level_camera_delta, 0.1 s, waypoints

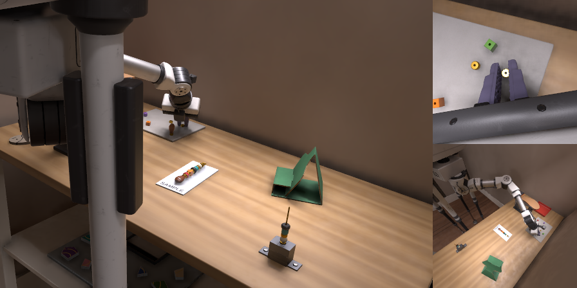R -60 548 1377, 6 79 61, 99 1 -11, 12. Base. Camera 572, 4 41 91, 100 -9 0

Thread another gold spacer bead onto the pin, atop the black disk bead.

R500490499499500500488 B501500500
